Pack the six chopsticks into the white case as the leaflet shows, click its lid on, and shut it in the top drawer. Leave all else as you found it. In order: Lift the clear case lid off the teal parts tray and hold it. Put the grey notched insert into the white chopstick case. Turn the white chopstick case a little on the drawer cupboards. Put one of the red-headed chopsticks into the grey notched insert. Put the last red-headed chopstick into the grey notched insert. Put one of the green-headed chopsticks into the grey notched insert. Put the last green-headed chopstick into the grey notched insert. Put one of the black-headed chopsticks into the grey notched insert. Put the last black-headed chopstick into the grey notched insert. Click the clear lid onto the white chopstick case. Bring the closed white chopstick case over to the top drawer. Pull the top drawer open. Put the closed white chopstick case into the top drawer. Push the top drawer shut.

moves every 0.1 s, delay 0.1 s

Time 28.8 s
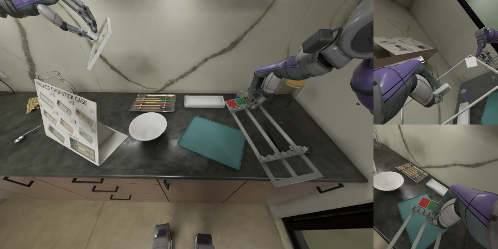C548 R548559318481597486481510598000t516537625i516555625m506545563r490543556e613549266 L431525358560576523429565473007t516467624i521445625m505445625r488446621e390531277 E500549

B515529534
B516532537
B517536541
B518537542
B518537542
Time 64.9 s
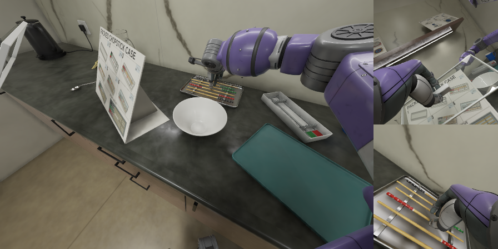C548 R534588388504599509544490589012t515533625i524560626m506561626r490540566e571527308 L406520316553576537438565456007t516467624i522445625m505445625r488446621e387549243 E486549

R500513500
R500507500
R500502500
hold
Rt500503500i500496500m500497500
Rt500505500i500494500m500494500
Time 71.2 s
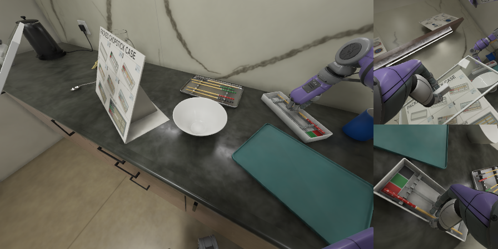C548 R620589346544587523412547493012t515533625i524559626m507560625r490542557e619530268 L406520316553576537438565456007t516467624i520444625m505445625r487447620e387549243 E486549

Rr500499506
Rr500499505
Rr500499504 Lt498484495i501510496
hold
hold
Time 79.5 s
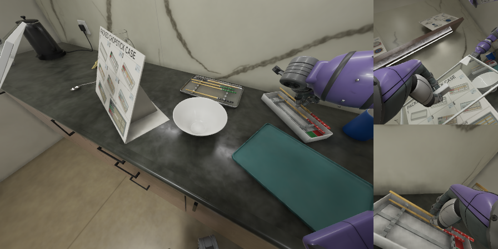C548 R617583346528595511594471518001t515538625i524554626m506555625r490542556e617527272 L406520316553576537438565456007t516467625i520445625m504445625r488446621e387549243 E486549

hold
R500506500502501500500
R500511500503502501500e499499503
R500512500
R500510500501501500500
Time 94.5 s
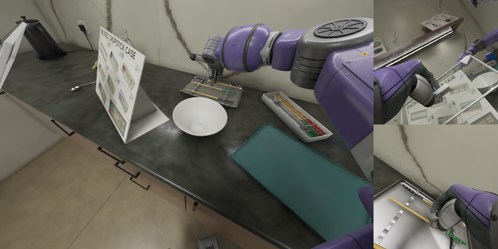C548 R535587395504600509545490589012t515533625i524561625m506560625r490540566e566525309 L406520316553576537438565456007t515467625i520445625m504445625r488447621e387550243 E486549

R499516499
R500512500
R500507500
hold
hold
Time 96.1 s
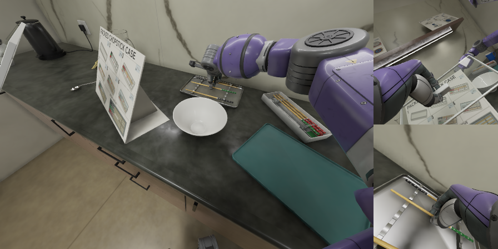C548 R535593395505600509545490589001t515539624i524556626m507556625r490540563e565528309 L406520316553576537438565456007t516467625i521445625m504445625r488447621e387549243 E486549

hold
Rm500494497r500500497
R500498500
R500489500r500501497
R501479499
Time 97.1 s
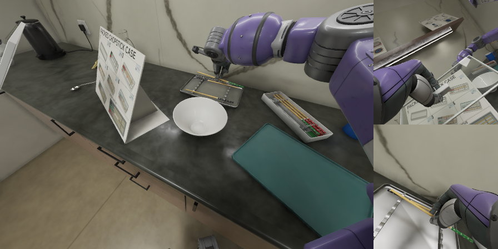C548 R545577389508599513564485575001t515539624i524555626m507555625r490542556e573518306 L406520316553576537438565456007t516467625i521445625m504445625r488447621e387549243 E486549

R545491474503521497500
R545494474503519498500e526493488
R545496474503517498500
R545497473502515497500
R545499473501514497500
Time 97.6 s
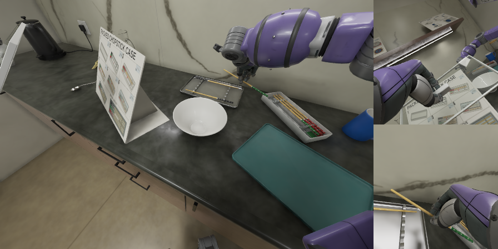C548 R569574374517597515585477548001t515539624i524555626m507555625r490542556e588516299 L406521316553576537438565456007t516467625i521445625m504445625r488447621e387550243 E486549

R546498473501513498500
R545499472501512498500
R544501472501511498500e528503477
R544503472501510498500e526502476
R544505471500509498500
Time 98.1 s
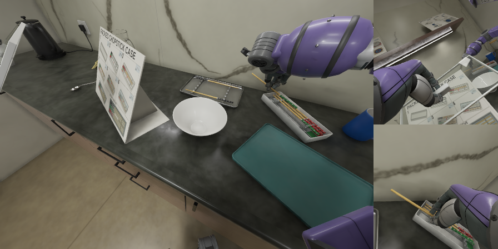C548 R594573359524596514592473528001t515539624i524555626m507555625r490542556e604518286 L406520316553576537438565456007t516467625i521445625m504445625r488447621e387549243 E486549

R541507470500508498500
R534512471501507498500
R526516475501505498500
R514517484500503499500
R506516492
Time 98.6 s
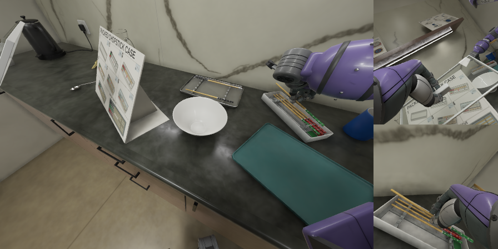C548 R610580345528595512594471518001t515539624i524555626m507555625r490542556e615524274 L406520315553576537438565456007t516467625i521445625m504445625r488447621e387549243 E486549

R501510498
hold
hold
hold
R499506502
R499512503 Lt499484495
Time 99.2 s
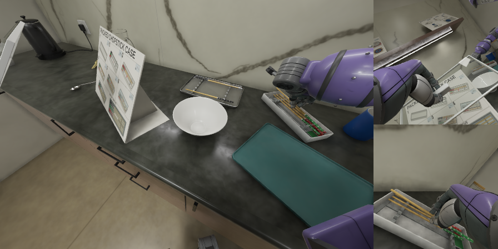C548 R611582344528595512594470517001t515539624i524555626m507555625r490542556e615525275 L406520315553576537438565456007t516467625i521445625m504445625r488447621e387549243 E486549

R500513502
R500510500
R500509499
R500508500t501509497i499496498m499495498r500501500
R500505500t500503499i500499499m500498499
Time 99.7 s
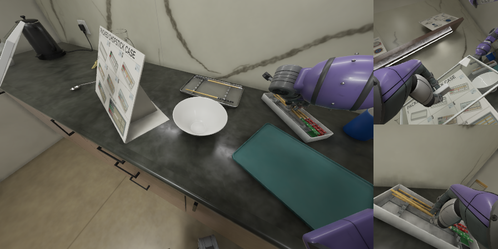C548 R611588345528595512594470517001t515539624i524555626m507555625r490542556e614526276 L406520315553576537438565456007t516467625i521445625m504445625r488447621e387549243 E486549

Rt500499500i500501500m500501500r500499500
Rt500499500i500501500r500499500
Rt500498500i500502500m500502500
Rt500498500i500503500m500503500
Rt500496500i500504500m500504500
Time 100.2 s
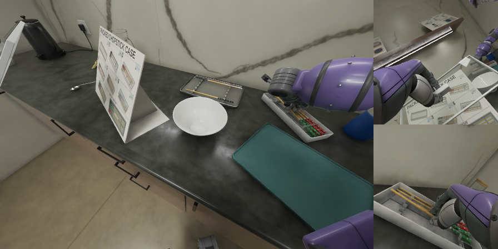C548 R611589345528595512594470517005t514537625i524557625m507557625r490542556e614526276 L406520315553576537438565456007t516467625i521445625m504445625r488447621e387549243 E486549

Rm500503500r500500503
Rr500499505
Rr500498506
Rr500499506
Rr500500505
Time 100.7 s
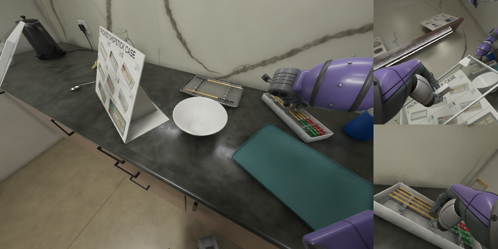C548 R611589345528595512594471517012t514533625i524561625m507561625r490540561e614526276 L406520315553576537438565456007t516467625i521445625m504445625r488447621e387549243 E486549

Rr500500504
hold
hold
R500489500
R500478502
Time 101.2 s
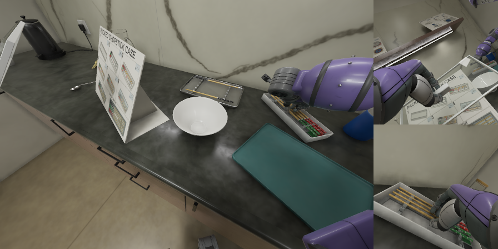C548 R611587345528595512594470517012t514533625i524561625m507561625r490540566e614526276 L406520315553576537438565456007t516467625i521445625m504445625r488447621e387549243 E486549

R501473508500497501500
R500473516499492502500
R490475527498484503500
R478479534497476504500
R468484534496474504500
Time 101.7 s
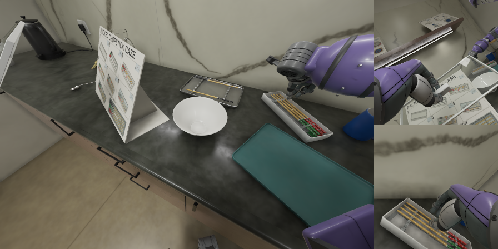C548 R606574356520597514589476539012t514533625i524561625m507561625r490540566e614523276 L406520315553576537438565456007t516467625i521445625m504445625r488447621e387549243 E486549

R462487532496476504500
R459491528497479503500e484488519
R456493527497481503500
R454494525497484502500
R453497522497486502500
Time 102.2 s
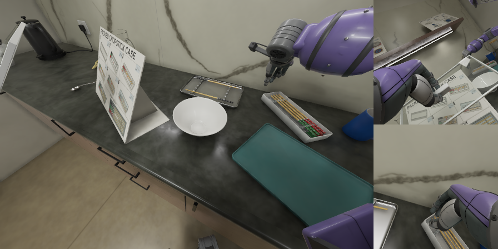C548 R583570372510599512568484571012t514533625i524561625m507561625r490540566e605518286 L406521316553576537437565456007t516467625i521445625m504445625r488447621e387550243 E486549

R452499519498488501500
R452501517498490501500e472494522
R450502515498491501500e470493521
R449504512499491501500e470497520
R449508508499493501500e470500518
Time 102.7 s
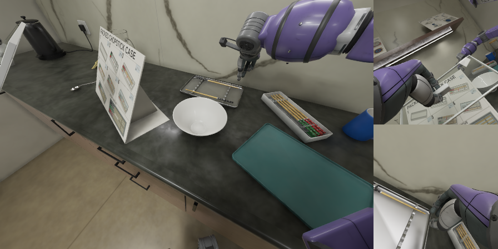C548 R556571381506599510553488584012t514533625i524561625m507561625r490540566e589516298 L406521316553576537437565456007t516467625i521445625m504445625r488447621e387550243 E486549

R451511504499494501500e470503517
R451514498499495500500e470503515
R453518493499496500500e473504512
R462521488e480508509
R471524486500498501500e486510507
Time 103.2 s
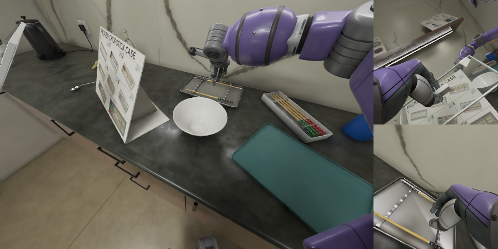C548 R530579379505600508546490588012t514533625i524561625m507561625r490540566e574518306 L406520316553576537438565456007t516467625i521445625m504445625r488447621e387549243 E486549

R485521491e492508504
R495516497500500500500
R500510500
Li500510496m500503499
hold
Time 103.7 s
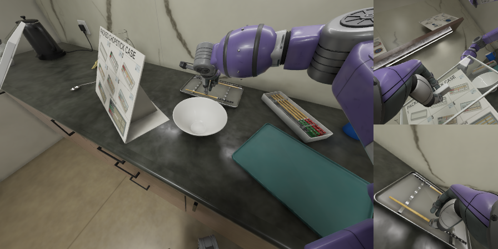C548 R526586376505600508546490589012t514533625i524561625m507561625r490540566e572521307 L406520316553576537438565456007t516467625i521445625m504445625r488447621e387549243 E486549

hold
R501507500500499500500
R501514499
R501515499
R501511500501500500500
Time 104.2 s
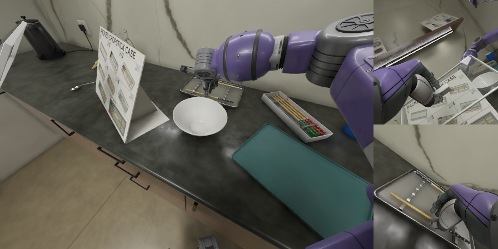C548 R527591376505600508545491589012t514533625i524561625m507561625r490540566e572523307 L406520316553576537438565456007t516467625i522445625m504445625r488447621e387549243 E486549

R500507500
R500502500
hold
Rt501504500i500497500m499497500
Rt501506500i500495500m499495500
Rt500506500m500495500
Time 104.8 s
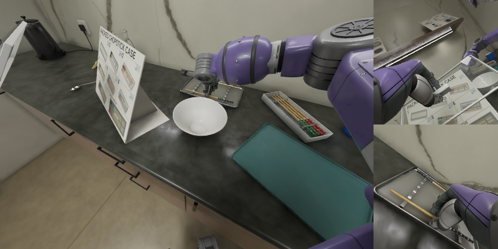C548 R527592376505599509545490589007t515536625i524559625m506558625r490540566e572524307 L406520316553576537438565456007t516467625i522445625m504445625r488447621e387549243 E486549

Rt500506500i500495500m500495500
Rt500501500i500495500m500494500
Rt500505498i499498499m500498499
Rt501509496i499497498m500497497r500501498
Rt502515495i498496498m500496497r500500497
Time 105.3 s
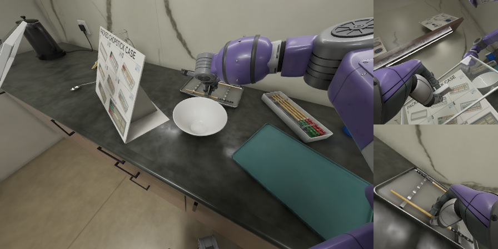C548 R527592376505599509545490589002t515538625i524555625m506555626r490540566e572524307 L406520316553576537438565456007t516467625i522445625m504445625r488447621e387549243 E486549

Rt501513495m499495497
Rt501512496i499495498r500500497
Rt501511496i499494497r500500497
hold
Ri499494498r500500497
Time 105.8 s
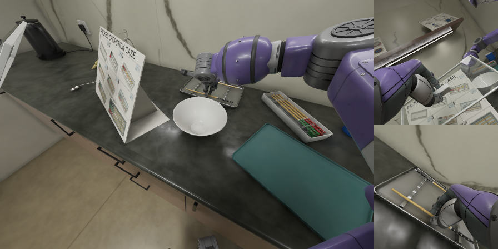C548 R527592376505599509545490589001t515539624i524556625m506556625r490540561e572524307 L406520316553576537438565456007t516467625i522445625m504445625r488447621e387549243 E486549

R500498500
R500489500
R502479499r500501498
R510474496e513485494
R521475491499501501500e522483489
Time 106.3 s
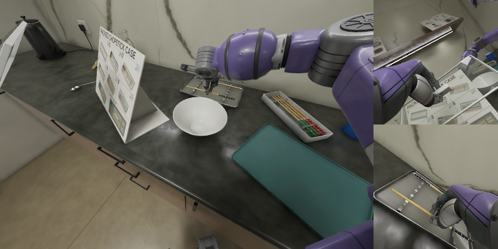C548 R529585376505599509545490589001t515539624i524556625m506556625r490541558e575520306 L406521316553576537438565456007t516467625i522445625m504445625r488447621e387550243 E486549

R533479486498503502500r500501499
R543482483497505502500
R548484482496507503500
R550488481495508504500r500501499
R551490482494510506500e536499473
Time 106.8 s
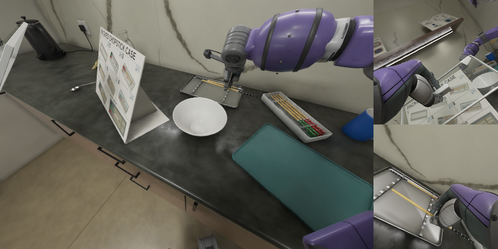C548 R551576366500600504554497584001t515539624i524556625m506556625r490542557e595517295 L406521316553576537438565456007t516467625i522445625m504445625r488447621e387550243 E486549

R550492482493512507500
R550494482493514508500
R552496482492517509500
R553499482492520512500
R553502481492522514500
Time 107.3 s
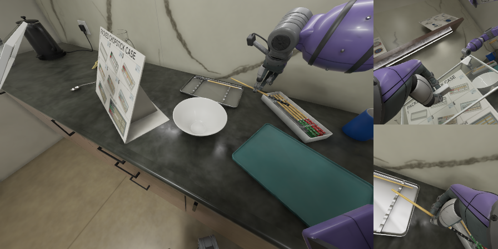C548 R578573356481598493574519564001t515539624i524556625m506556625r490543556e611520280 L406521316553576537438565456007t516467625i522445625m504445625r488447621e387550243 E486549

R553505480493524515500
R551508479494525516500
R547513479496522515500
R538516482497516511500
R523516489498510506500
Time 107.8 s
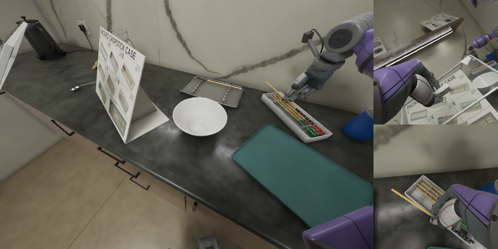C548 R603578345453588498584546529001t515539624i524556625m506556625r490543556e620527265 L406521316553576537438565456007t516467625i522445625m504445625r488447621e387550243 E486549

R511515495
R502509499
hold
Lt501484495i498509496m500503498
hold
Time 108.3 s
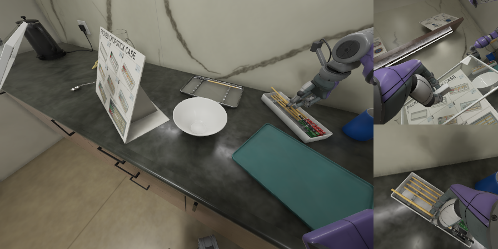C548 R605582344451587499584547525001t515539624i524556625m506556625r490543556e621528263 L406521316553576537438565456007t516467625i522445625m504445625r488447621e387550243 E486549

hold
hold
hold
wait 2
R500505500502501501500
R500509499504501501500
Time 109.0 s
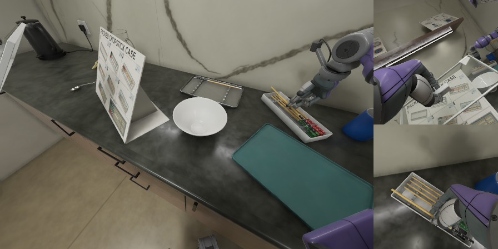C548 R605582344451587499584547525001t515539624i524556625m506556625r490543556e621529262 L406521316553576537438565456007t516467625i521445625m504445625r488447621e387550243 E486549

R501511498503500501500
R501510499t500510497
R500510500501500500500
R500509500t500508497i499495498m500496498
R500506500t501503499i500499499m500499499 Lt500484495i500510496
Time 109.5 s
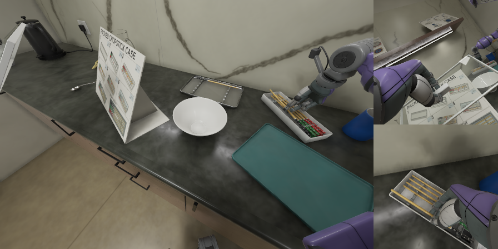C548 R605588343450587503584547527001t514539624i524555625m506556625r490543556e622530260 L406521316553576537438565456007t516467625i521445625m504445625r488447621e387550243 E486549

Rt501500500i500501500m500501500
Rt501499499i500502500m500502500
Rt500499499i500503500m500503500
Rt500498499i500503500m500504500
Rt500497500i500503500m500505501
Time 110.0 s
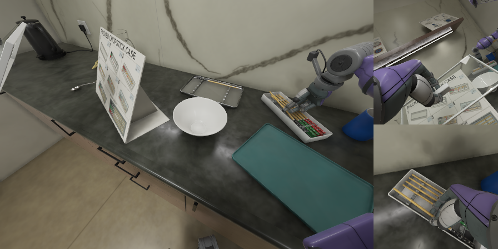C548 R605588344451587503584547527005t515537624i524558625m506556624r490543556e622530261 L406521316553576537438565456007t516467625i521445625m504445625r488447621e387550243 E486549

Rm500506501
Rm500506502
Rm500507502
R501501500
Rm500508502
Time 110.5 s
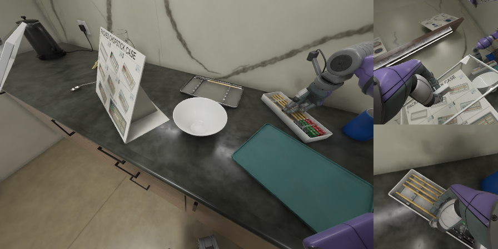C548 R605588344451587503584547527010t515534624i524560625m506558624r490543556e622530261 L406521316553576537438565456007t516467625i521445625m504445625r488447621e387550243 E486549

Rm500508503
hold
hold
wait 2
R501492500
R500482501
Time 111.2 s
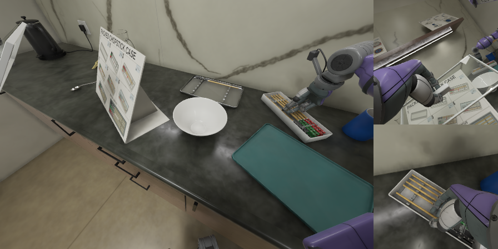C548 R605588344451587503584547527012t515534624i524560625m506561625r490543556e622530261 L406521316553576537438565456007t516467625i521445625m504445625r488447621e387550243 E486549

R495476508500499500500m500499500r500499502
R489475517500498499500m500496499r500499505
R481478528500495496500t500499500m500495498r500499505e485484529 Le500500501
R474483535501491494500m501497499r500499505
R468485539502488491500r500499505
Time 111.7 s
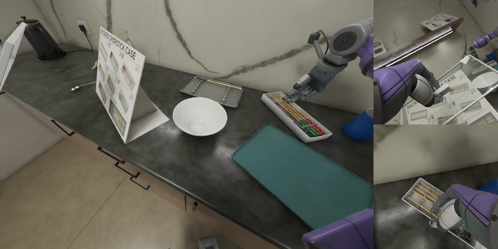C548 R600576352454589500584544532012t515534624i524560625m506561625r490542560e616523272 L406520316553576537437565456007t516467625i521445625m504445625r488447621e387550243 E486549

R464490539502486490500r500499505
R463492539503484489500
R462494538504483488500e466486533
R461496535504483488500
R461497535505483488500
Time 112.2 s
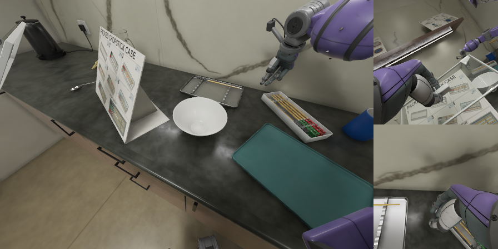C548 R581571373473596494578525557012t515533624i524560625m507561625r490541566e598516292 L406520316553576537437565456007t516467625i521445625m504445625r488447621e387550243 E486549

R461502534506483488500
R460503534507483489500
R460506532508484490500 Lt499484494
R460508531508485491500
R461512530507487492500e462508517
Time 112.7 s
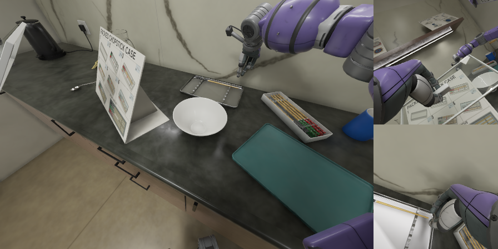C548 R560573392496600500559503581012t515533624i524560625m507561625r490541566e578518304 L406521316553576537437565456007t516467625i521445625m504445625r488447621e387550243 E486549

R463516529507489493500e459511515
R468521524505492496500e462516512
R476524518503495498500
R488522510502498499500
R496518504
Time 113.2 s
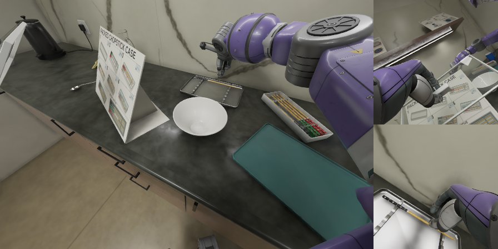C548 R543583405504600508545491589012t515533624i524560625m507561625r490541566e560526310 L406520316553576537438565456007t516467624i521445625m504445624r488447621e387549243 E486549

R500510501
hold
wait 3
R501500500
hold
R501500500
